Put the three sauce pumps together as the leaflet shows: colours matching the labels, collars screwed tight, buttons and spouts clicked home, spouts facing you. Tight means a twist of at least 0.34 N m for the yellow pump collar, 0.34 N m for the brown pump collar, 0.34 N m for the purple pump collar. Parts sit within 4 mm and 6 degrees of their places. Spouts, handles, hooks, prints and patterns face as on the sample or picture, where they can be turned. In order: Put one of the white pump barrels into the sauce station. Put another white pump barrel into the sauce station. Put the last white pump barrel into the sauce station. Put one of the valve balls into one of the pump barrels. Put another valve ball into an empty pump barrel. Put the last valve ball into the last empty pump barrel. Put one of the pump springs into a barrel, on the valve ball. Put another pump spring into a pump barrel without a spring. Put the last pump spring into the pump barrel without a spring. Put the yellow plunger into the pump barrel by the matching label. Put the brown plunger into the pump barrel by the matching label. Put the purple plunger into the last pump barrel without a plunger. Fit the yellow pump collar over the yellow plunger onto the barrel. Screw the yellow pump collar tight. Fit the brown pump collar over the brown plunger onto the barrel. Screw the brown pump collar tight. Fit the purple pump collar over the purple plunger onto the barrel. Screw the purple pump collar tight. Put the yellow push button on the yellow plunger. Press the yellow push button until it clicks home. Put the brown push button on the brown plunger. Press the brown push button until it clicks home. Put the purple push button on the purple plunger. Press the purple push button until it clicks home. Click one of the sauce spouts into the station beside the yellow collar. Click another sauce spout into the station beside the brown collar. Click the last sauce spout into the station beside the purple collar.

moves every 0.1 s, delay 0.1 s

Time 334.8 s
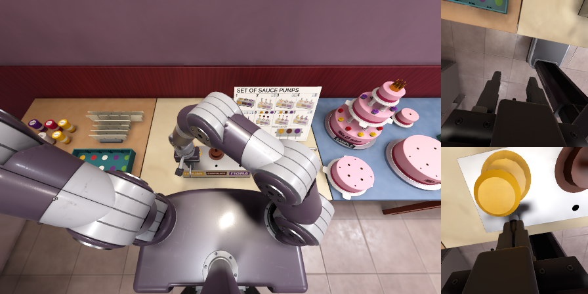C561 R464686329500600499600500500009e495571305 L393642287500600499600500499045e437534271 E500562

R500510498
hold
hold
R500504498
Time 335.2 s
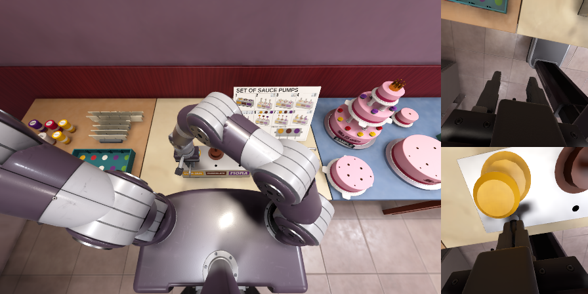C561 R464686329500600499600500499009e494571305 L393642287500600500600500499045e437534271 E500562

R500499498
R500498498
hold
hold
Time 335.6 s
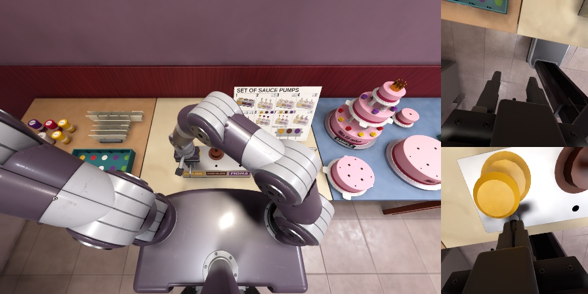C562 R464686328500600499600500499009e495571304 L393642287500600499600500499045e438534270 E500562

hold
R500499498
R500500498501500500514
hold
hold
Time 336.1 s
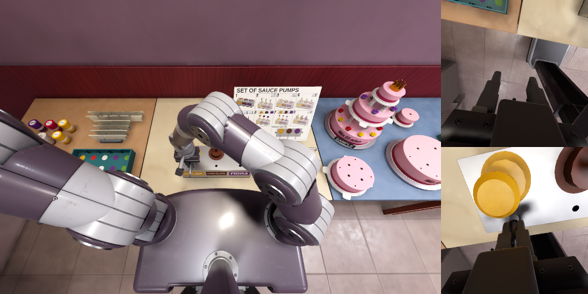C561 R464686328500600500600500499023e495571304 L393642287500600499600500499045e437534271 E500562

hold
R502498500
R502488500
R502478500500500500503
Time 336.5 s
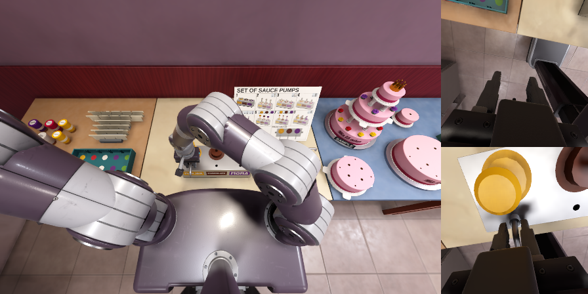C561 R464685328500600500600500499023e496570304 L394642287500600499600500499045e438534271 E500562

R505476500500499500500
R511481498500498500500
R522488498500496500500
R534495497500493500500
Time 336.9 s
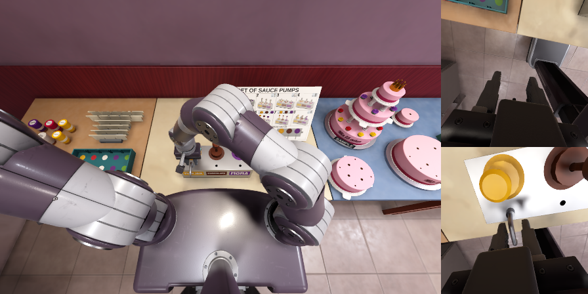C561 R469677328500600501600500503026e501563302 L394642287500600499600500499045e438534271 E500562

R543499496499487500500
R547501496499483499500
R551503496500482499500
R554504495500482499500
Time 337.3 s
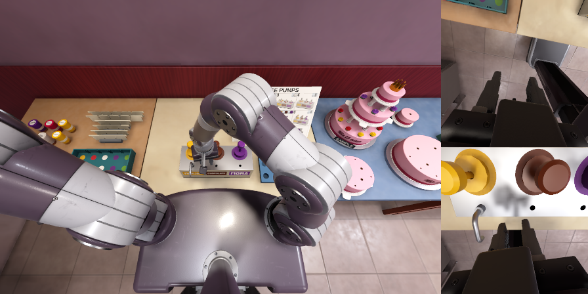C561 R488677326500600500597500524026e510558303 L394642287500600499600500499045e438534271 E500562

R556504495500483500500
R556505495500483500500
R557505495500484499500
R557505497500484499500
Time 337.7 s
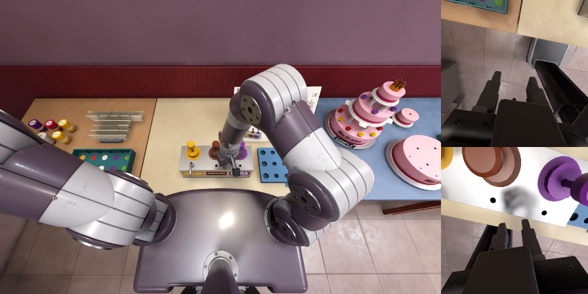C561 R511679325499600500588501547026e522556305 L393642287500600499600500499045e437534271 E500562

R556505499500484499500
R556505500500484499500
R556505502500484499500e538502509
R556505504500484499500e540504507
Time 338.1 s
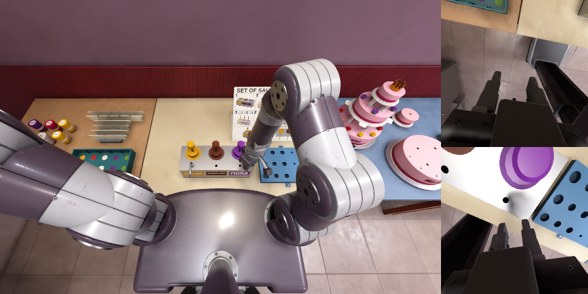C561 R534681325499600500575500566026e537556310 L393642287500600500600500499045e437534271 E500562

R556505506500484499500e541505506
R556505508500484500500e541506504
R556504511500484500500 Le499498500
R556504512500484499500
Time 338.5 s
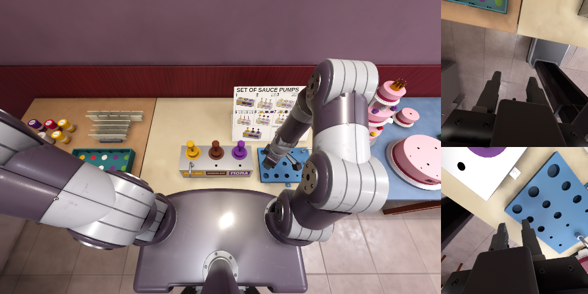C561 R556683328499600500558501582026e554558311 L393642287500600500600500499045e437534271 E500562

R556505512500484498500
R555506513500484499500
R555506514500483499500
R555506515501482499500
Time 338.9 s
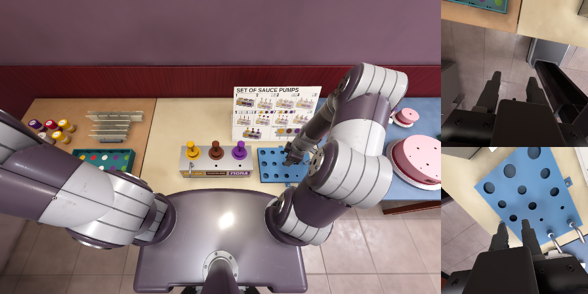C561 R579685333499600500537501593026e569562313 L393642287500600500600500499045e437534271 E500562

R552507514501482499500
R549508513500482499500
R545510512500483498500
R540513511501486498500
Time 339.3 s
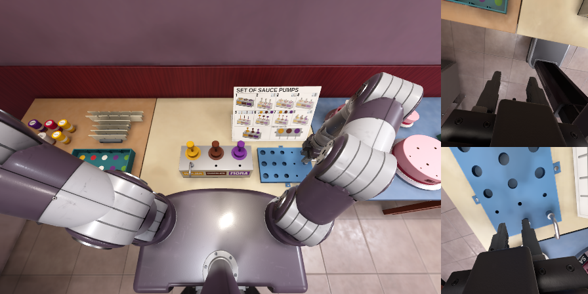C561 R599689338499600500512501599026e581569313 L393642287500600500600500499045e437534271 E500562

R530517508501490499500
R519518505500493499500
R510512503500496499500
hold
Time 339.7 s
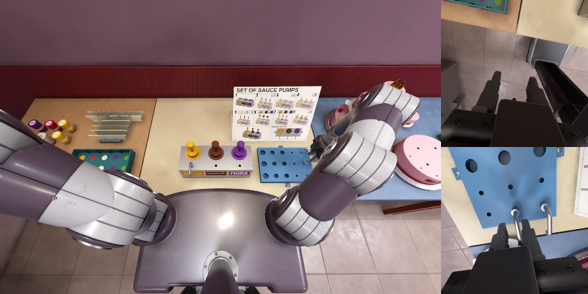C561 R608696341500600500501500600026e587577315 L393642287500600499600500499045e437534271 E500562

hold
R499499499
hold
hold
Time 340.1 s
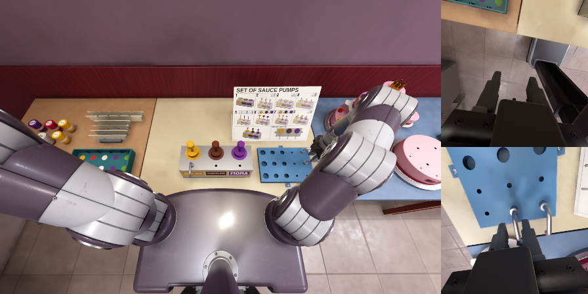C561 R609696341500600500501500600026e587577315 L393642287500600499600500499045e437534271 E500562

R499509500
R499519500
R499524500
R500523500
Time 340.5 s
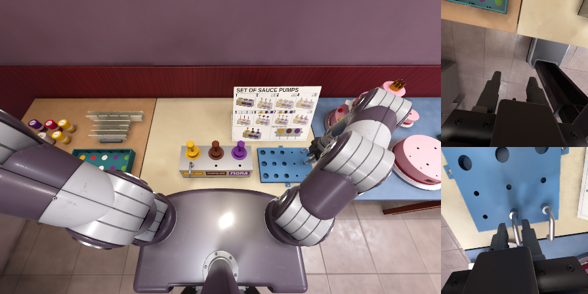C561 R608702341500600500501500600026e588583317 L393642287500600499600500499045e437534271 E500562

R500518500
R499512499
R499505499
hold
